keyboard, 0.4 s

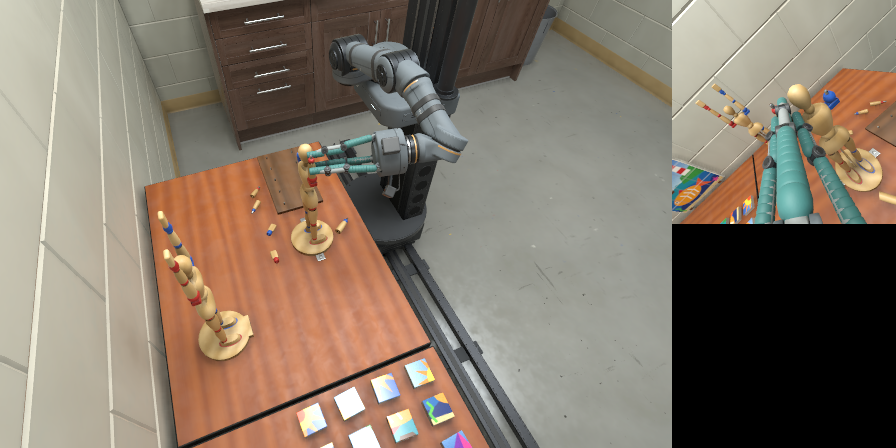R -46 588 619, -99 9 -12, -13 -7 99, 25. Base. Camera 920, 0 79 61, 100 0 0

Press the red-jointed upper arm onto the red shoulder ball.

> r2 x25
